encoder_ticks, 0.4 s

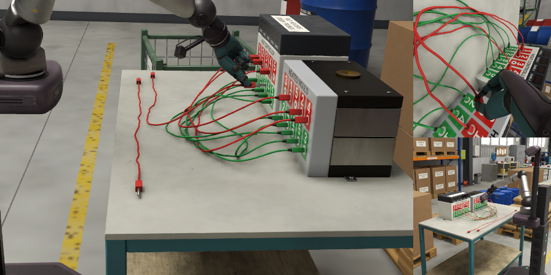R joints 51 44 54 93 -14 25 -113, 653 -75 145, 67 -30 -68, 7 94 -34, 3, tips 15 34 124, 16 57 126, 6 45 62, -10 43 55, -22 42 51. Torso joints 679. Base. Camera 357 -1601 574, 12 93 -36, 99 -11 5
2627,2551,2657,3111,1890,2329,761,3,15,34,124,16,57,126,6,45,62,-10,43,55,-22,42,51,679,0,0,2048

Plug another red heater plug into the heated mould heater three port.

2580,2640,2653,2994,1864,2386,713,0,17,46,121,18,45,122,6,46,62,-10,43,55,-22,42,51,679,0,0,2048
